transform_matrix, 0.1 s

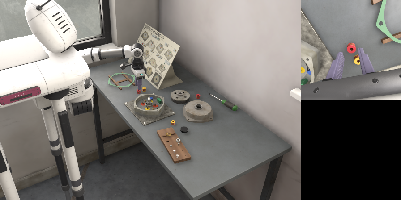R 651 189 51, 0 0 -100, 20 98 0, 32. Base. Camera -118 -1211 1065, 42 70 -57, 85 -52 0
matrix: -0.981 0.195 0.001 0.651 0.195 0.981 0.003 0.189 0.000 0.003 -1.000 0.051; gripper: 0.032
base: 0.000 0.000 0.000

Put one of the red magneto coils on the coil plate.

matrix: -0.981 0.196 0.002 0.651 0.196 0.981 0.003 0.189 -0.001 0.004 -1.000 0.048
